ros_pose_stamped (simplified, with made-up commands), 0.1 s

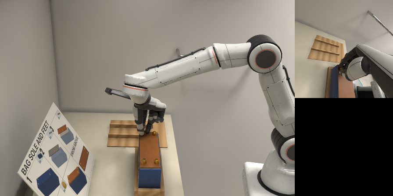R 601 -84 141, 2 -1 -100, -26 -96 0, 4, tips 20 54 176, 34 79 178, 9 80 178, -14 58 84, -30 58 75. Base. Camera 431 1058 862, 12 -89 -45, -99 -16 4
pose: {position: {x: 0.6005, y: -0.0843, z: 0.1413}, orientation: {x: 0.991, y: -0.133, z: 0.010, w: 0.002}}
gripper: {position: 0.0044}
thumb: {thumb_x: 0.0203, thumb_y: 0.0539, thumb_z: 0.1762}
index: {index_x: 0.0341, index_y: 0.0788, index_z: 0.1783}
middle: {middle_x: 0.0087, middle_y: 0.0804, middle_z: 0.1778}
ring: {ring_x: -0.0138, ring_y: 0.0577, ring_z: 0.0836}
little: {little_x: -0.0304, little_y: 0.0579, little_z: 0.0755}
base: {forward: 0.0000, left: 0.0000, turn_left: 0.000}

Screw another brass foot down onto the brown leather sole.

pose: {position: {x: 0.6009, y: -0.0856, z: 0.1374}, orientation: {x: 0.942, y: -0.336, z: 0.006, w: 0.001}}
gripper: {position: 0.0000}
thumb: {thumb_x: 0.0234, thumb_y: 0.0719, thumb_z: 0.1697}
index: {index_x: 0.0314, index_y: 0.0691, index_z: 0.1748}
middle: {middle_x: 0.0082, middle_y: 0.0714, middle_z: 0.1733}
ring: {ring_x: -0.0138, ring_y: 0.0586, ring_z: 0.0810}
little: {little_x: -0.0299, little_y: 0.0581, little_z: 0.0745}
base: {forward: -0.0002, left: -0.0001, turn_left: 0.000}
